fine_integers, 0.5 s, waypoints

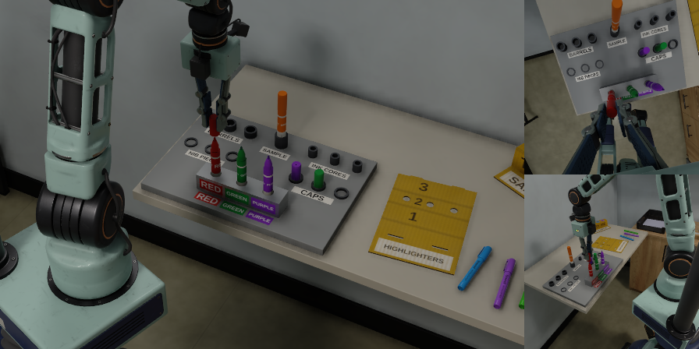R 421 128 205, 1 0 -100, 32 -95 1, 19. Base. Camera -453 -878 1270, 52 52 -67, 71 -70 0
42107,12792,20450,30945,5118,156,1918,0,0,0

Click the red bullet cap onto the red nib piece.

42051,12821,19866,30974,5123,147,830,-4,10,0
